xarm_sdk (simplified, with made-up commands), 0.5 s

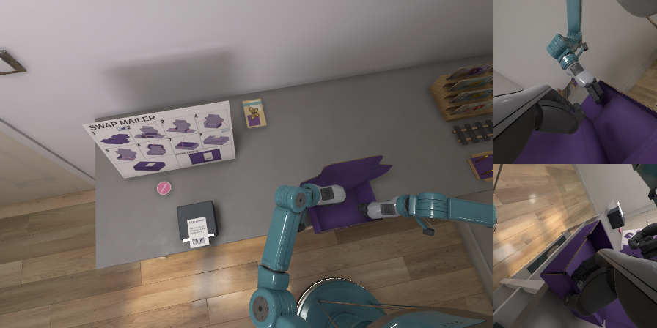R 459 -108 841, 31 -23 -92, 18 97 -18, 16, tips 14 31 123, 21 62 124, 4 62 124. L 522 32 916, 12 -36 -93, 17 93 -34, 0, tips 35 -65 102, 21 -42 63, 5 -40 64. Base. Camera 386 373 1812, 34 -11 -93, -31 -95 0
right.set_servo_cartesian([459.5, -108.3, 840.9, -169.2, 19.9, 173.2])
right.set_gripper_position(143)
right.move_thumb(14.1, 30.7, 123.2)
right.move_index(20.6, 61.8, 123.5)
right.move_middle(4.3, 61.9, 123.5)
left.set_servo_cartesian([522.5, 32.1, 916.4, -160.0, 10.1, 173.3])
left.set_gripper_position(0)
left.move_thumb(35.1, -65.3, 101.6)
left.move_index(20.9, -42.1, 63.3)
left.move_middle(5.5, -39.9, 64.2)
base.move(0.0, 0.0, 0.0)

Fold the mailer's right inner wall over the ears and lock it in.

right.set_servo_cartesian([457.9, -112.4, 829.2, -168.1, 19.0, 173.5])
right.set_gripper_position(28)
right.move_thumb(16.0, 37.2, 121.3)
right.move_index(20.6, 59.6, 123.5)
right.move_middle(4.3, 63.0, 123.6)
left.set_servo_cartesian([523.4, 31.8, 915.8, -160.0, 10.0, 173.3])
left.move_thumb(34.4, -66.1, 101.5)
left.move_index(20.9, -42.1, 63.1)
left.move_middle(5.5, -39.9, 64.8)
base.move(0.0, 0.1, 0.0)
